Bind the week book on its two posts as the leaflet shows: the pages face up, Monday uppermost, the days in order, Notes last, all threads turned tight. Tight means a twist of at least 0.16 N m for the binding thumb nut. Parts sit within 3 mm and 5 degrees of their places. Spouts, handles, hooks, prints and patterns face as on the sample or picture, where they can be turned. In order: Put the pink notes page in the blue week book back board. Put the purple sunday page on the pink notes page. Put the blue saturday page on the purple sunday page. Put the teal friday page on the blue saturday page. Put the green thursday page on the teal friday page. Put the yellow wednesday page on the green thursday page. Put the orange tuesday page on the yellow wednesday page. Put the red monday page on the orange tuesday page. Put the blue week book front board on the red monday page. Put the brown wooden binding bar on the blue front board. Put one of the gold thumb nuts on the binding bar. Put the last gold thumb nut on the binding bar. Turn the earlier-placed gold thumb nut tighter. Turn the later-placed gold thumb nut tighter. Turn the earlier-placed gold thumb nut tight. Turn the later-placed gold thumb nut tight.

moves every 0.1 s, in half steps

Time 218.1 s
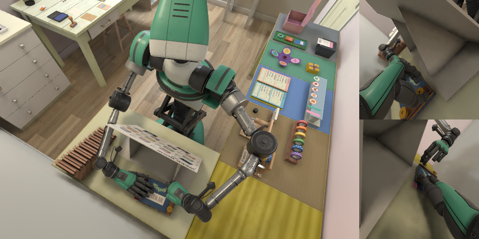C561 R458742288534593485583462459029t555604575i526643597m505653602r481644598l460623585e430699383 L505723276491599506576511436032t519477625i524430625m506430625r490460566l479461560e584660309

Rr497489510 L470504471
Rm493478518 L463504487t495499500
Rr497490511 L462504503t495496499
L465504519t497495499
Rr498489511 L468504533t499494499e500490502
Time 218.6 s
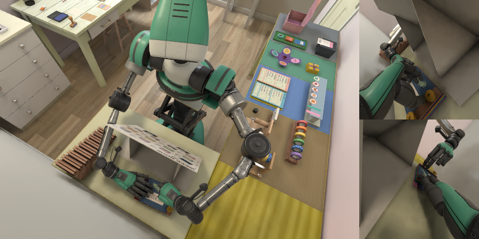C561 R458742288535593485583462459030t555604575i527643597m505653602r481645598l460623585e430699383 L497723276491599506576511436034t511478624i524430625m506430625r490460566l479461560e578660306

Ri503498502m493478517r498488511 L489504541t502495499
Rm492478517r498487512 L518502541t502498500
Ri502498502r498489510 L539504525t503501501
Ri502498502m492478517r498490509 L544502498t502502501
Rm492478518r499490509 L536502475
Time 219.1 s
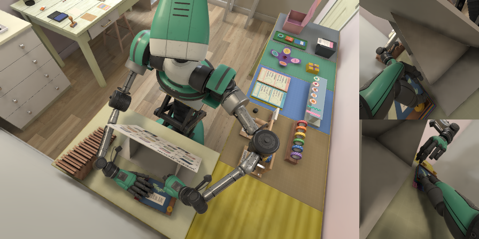C561 R458742288534593485583462459029t555604575i527643597m505653602r481644598l460623585e430699383 L503723282491599506576511436032t515476625i524430625m506430625r490460566l479461560e586659310

Rm492477518 L522504463
Ri501498502 L506504458
Rm492479518 L494504458
Ri501498502 L481502463
Rm492478518r500490510 L470502471t496500499
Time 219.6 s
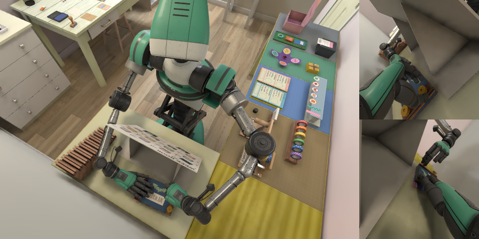C561 R458742288534593485583462459030t555604575i527643597m505653602r481645598l460623585e430699383 L504723274491599507576511436035t518480625i524430625m506430625r490460566l479461560e583660308

Rm492478518 L463504487t495498499
Rr500490510 L462504503e478492492
Rr500490510 L465504521t497494499
Rm491478518 L469502532t500494499
Ri500498502 L489504541t502494499
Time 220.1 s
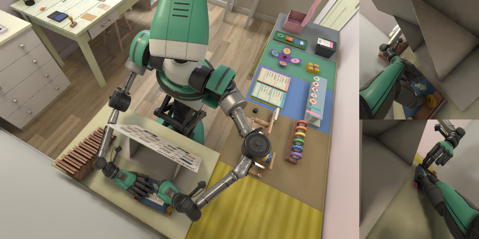C561 R458742288535593485583462459030t555604575i527644596m505653602r482645597l460623585e430699383 L496724278491599506576511436031t512476624i524430625m506430625r490460566l479461560e578659306

L516504544t503497500
L537504525t502501501
Ri500497503r501490510 L546502497
L538502474
Ri501497504 L523504463
